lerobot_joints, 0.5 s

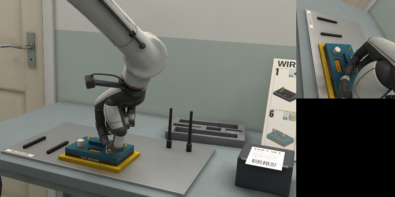R joints 24 2 123 31 57 -111, 516 -62 47, -1 0 -100, 75 67 -1, 2, tips 25 50 154, 26 82 156, 9 64 89, -15 61 80, -31 60 72. Torso joints 371. Base. Camera -298 -369 396, 94 25 -24, 26 -96 4
{"j1.pos": 24.1, "j2.pos": 1.9, "j3.pos": 123.4, "j4.pos": 31.4, "j5.pos": 56.9, "j6.pos": -110.8, "grip.pos": 2, "thumb_x.pos": 24.8, "thumb_y.pos": 49.8, "thumb_z.pos": 154.3, "index_x.pos": 25.5, "index_y.pos": 82.4, "index_z.pos": 156.4, "middle_x.pos": 9.5, "middle_y.pos": 63.9, "middle_z.pos": 88.9, "ring_x.pos": -14.6, "ring_y.pos": 61.1, "ring_z.pos": 79.6, "little_x.pos": -31.4, "little_y.pos": 59.7, "little_z.pos": 72.3, "t1.pos": 371.0, "forward.pos": 0.0, "left.pos": 0.0, "turn_left.pos": 0.0}

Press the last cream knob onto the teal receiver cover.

{"j1.pos": 24.2, "j2.pos": 2.1, "j3.pos": 123.5, "j4.pos": 31.6, "j5.pos": 56.8, "j6.pos": -111.1, "grip.pos": 6, "thumb_x.pos": 24.8, "thumb_y.pos": 46.2, "thumb_z.pos": 154.1, "index_x.pos": 25.6, "index_y.pos": 85.3, "index_z.pos": 156.0, "middle_x.pos": 9.4, "middle_y.pos": 63.9, "middle_z.pos": 88.8, "ring_x.pos": -15.1, "ring_y.pos": 61.5, "ring_z.pos": 79.4, "little_x.pos": -31.1, "little_y.pos": 59.7, "little_z.pos": 72.7, "t1.pos": 371.2, "forward.pos": -0.1, "left.pos": -0.1, "turn_left.pos": 0.0}
